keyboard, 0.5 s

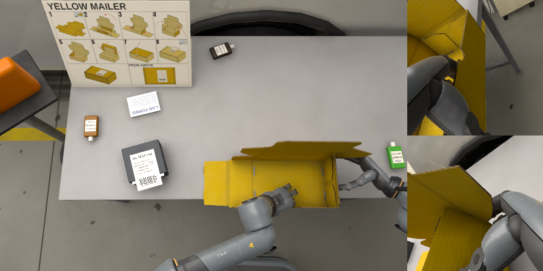R 414 910 132, -96 26 -6, 1 26 97, 96, tips 17 -9 122, 29 107 123, 6 107 125, -18 108 121. L 239 995 30, -1 100 -2, -91 -1 -42, 96, tips 17 11 122, 29 -106 123, 6 -108 124, -18 -107 121. Base. Camera 1014, 1 97 25, 100 -1 0

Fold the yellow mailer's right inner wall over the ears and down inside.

R> a22 f29 w9 i4 e6 l3 L> thumb 1 -2 0
